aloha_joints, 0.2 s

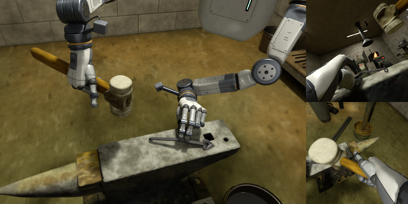R joints 55 48 -49 80 74 -80 36, 497 -222 103, -38 37 -85, 90 -8 -43, 0, tips 64 97 78, 21 32 76, 5 29 63, -11 29 57, -27 33 62. L joints 28 1 -91 62 -65 -104 124, 463 21 25, 87 27 -42, -33 -31 -89, 15, tips 15 -32 124, 24 -62 125, 7 -62 125, -10 -40 66, -22 -39 60. Torso joints 484. Camera 850 93 539, -64 -29 -71, -47 88 6
[0.491, 0.014, -1.581, 1.078, -1.137, -1.810, 2.170, 0.16, 0.015, -0.032, 0.124, 0.024, -0.062, 0.125, 0.007, -0.062, 0.125, -0.010, -0.040, 0.066, -0.022, -0.039, 0.060, 0.963, 0.841, -0.849, 1.389, 1.289, -1.398, 0.636, 0.00, 0.064, 0.097, 0.078, 0.021, 0.032, 0.076, 0.005, 0.029, 0.063, -0.011, 0.029, 0.057, -0.027, 0.033, 0.062, 0.484]

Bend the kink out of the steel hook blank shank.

[0.452, 0.028, -1.537, 1.146, -1.178, -1.802, 2.118, 0.22, 0.014, -0.026, 0.125, 0.024, -0.063, 0.125, 0.007, -0.062, 0.125, -0.010, -0.040, 0.066, -0.021, -0.039, 0.060, 0.952, 0.856, -0.831, 1.397, 1.314, -1.381, 0.626, 0.00, 0.064, 0.096, 0.079, 0.022, 0.031, 0.066, 0.006, 0.033, 0.057, -0.012, 0.032, 0.051, -0.027, 0.034, 0.059, 0.484]
